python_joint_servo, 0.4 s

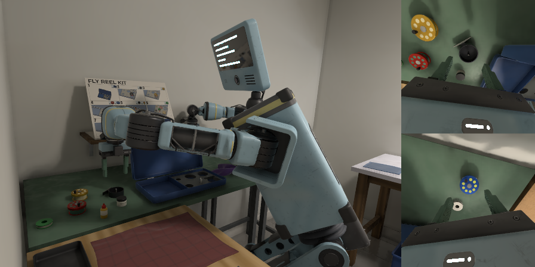R joints 131 54 -96 85 -85 93 -145, 572 -374 102, -1 0 -100, -9 -100 1, 73. L joints 132 35 -101 75 99 -88 8, 621 250 97, 0 1 -100, -51 -86 -1, 69. Torso joints 335. Base. Camera -18 959 432, 36 -91 -18, -92 -38 5
right.servo_j([2.285, 0.940, -1.673, 1.475, -1.480, 1.614, -2.524])
right.gripper.move(0.073)
left.servo_j([2.308, 0.608, -1.757, 1.304, 1.727, -1.534, 0.144])
left.gripper.move(0.069)
torso.move(0.335)
base.move(0.000, 0.000, 0.000)

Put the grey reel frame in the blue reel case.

right.servo_j([2.277, 0.940, -1.675, 1.469, -1.487, 1.604, -2.530])
